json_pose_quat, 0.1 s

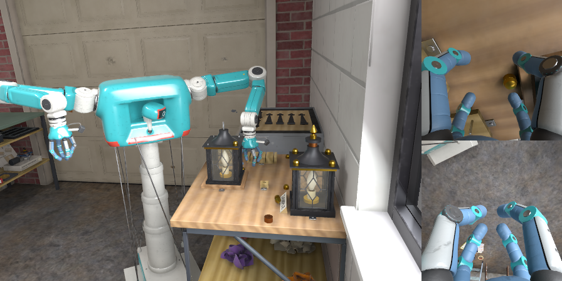R 317 -377 226, 0 0 -100, 40 -92 0, 22, tips 0 -18 123, 18 0 124, 0 18 124, -17 0 123. L 298 439 46, -1 0 -100, 100 -6 -1, 69, tips 0 41 123, 42 0 123, 0 -41 123, -41 0 123. Base. Camera 1685 -244 645, -90 32 -30, 35 94 -6
{"right": {"position": [0.317, -0.377, 0.226], "rotation": [0.001, -0.979, -0.202, -0.001], "gripper": 0.022, "thumb": [0.000, -0.018, 0.123], "index": [0.018, 0.000, 0.124], "middle": [0.000, 0.018, 0.124], "ring": [-0.017, 0.000, 0.123]}, "left": {"position": [0.298, 0.439, 0.046], "rotation": [0.004, -0.727, -0.687, 0.001], "gripper": 0.069, "thumb": [0.000, 0.041, 0.123], "index": [0.042, 0.000, 0.123], "middle": [0.000, -0.041, 0.123], "ring": [-0.041, 0.000, 0.123]}, "base": [0.000, 0.000, 0.000]}

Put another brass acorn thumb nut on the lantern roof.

{"right": {"ring": [-0.018, 0.000, 0.123]}, "left": {"position": [0.298, 0.433, 0.035], "rotation": [0.005, -0.727, -0.687, 0.002], "gripper": 0.070, "thumb": [0.000, 0.043, 0.122], "ring": [-0.042, 0.000, 0.123]}}
